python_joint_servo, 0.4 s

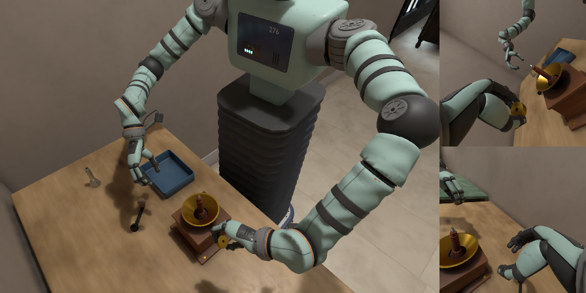R joints 39 33 -38 93 75 -66 52, 501 -52 1043, -17 46 -87, 94 35 0, 34, tips 13 16 104, 20 63 105, 5 63 106. L joints 83 59 -126 77 22 52 22, 514 228 1034, 25 -38 -89, -16 89 -42, 20, tips 13 -22 104, 20 -55 105, 6 -54 105. Torso joints 411. Base. Camera 729 417 1653, -52 -47 -72, -66 75 -1
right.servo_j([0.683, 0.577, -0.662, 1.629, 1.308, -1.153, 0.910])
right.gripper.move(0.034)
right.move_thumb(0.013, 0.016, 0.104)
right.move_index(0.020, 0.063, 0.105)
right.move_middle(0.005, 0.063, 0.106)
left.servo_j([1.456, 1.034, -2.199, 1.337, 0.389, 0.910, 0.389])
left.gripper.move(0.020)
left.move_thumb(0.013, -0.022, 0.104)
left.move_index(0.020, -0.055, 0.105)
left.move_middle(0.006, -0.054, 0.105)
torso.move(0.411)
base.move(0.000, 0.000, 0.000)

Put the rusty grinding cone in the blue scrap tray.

right.servo_j([0.748, 0.405, -0.757, 1.669, 1.117, -1.235, 1.175])
right.move_middle(0.005, 0.063, 0.105)
left.servo_j([1.454, 1.033, -2.198, 1.336, 0.389, 0.910, 0.388])
left.gripper.move(0.004)
left.move_thumb(0.015, -0.041, 0.098)
left.move_index(0.018, -0.042, 0.101)
left.move_middle(0.006, -0.047, 0.102)
